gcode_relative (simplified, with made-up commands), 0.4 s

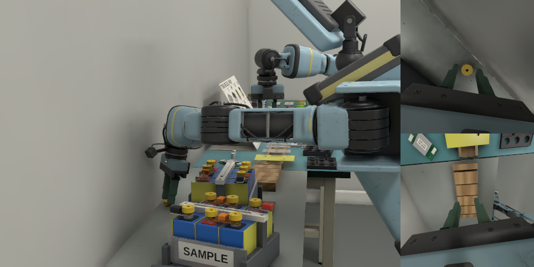R 455 -398 201, 0 1 -100, -95 -32 0, 32. L 642 10 26, 14 13 -98, 68 -73 0, 42. Base. Camera -34 1432 511, 37 -91 -18, -93 -37 -2

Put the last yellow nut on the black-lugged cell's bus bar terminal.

T2 G91 G1 X-0.3 Y0.0 Z-0.7 A0.0 B0.0 C0.0 S1.5
